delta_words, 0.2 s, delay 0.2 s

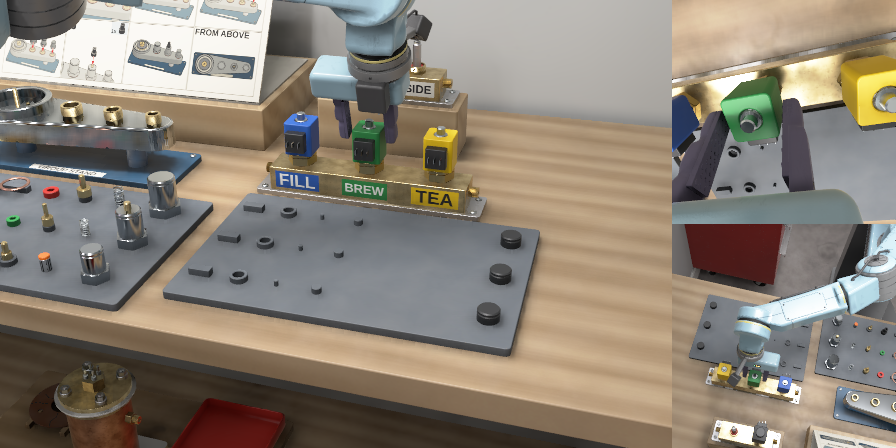R 47 405 946, 9 96 28, 95 0 -32, 44. Camera 496, -1 49 87, 100 3 0

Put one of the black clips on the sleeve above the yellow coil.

R left 8 up 13 near 42 cw 1 close 12
